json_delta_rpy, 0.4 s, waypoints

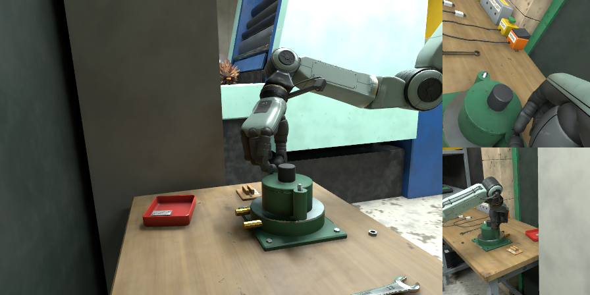R 697 36 914, -7 8 -99, 74 67 0, 0, tips 22 41 128, 24 68 131, 8 52 84, -13 49 75. Camera 896 643 1110, -14 -97 -21, -99 15 -5

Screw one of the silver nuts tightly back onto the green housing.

{"arm": {"position": {"x": -1.1, "y": -0.9, "z": -1.7}, "rotation": {"roll": 0.1, "pitch": 0.1, "yaw": -33.3}, "thumb": {"thumb_x": 0.3, "thumb_y": 6.6, "thumb_z": -2.3}, "index": {"index_x": 1.2, "index_y": -7.1, "index_z": -3.3}, "middle": {"middle_x": 0.0, "middle_y": 0.0, "middle_z": -6.0}, "ring": {"ring_x": 0.0, "ring_y": 1.1, "ring_z": -4.4}}}
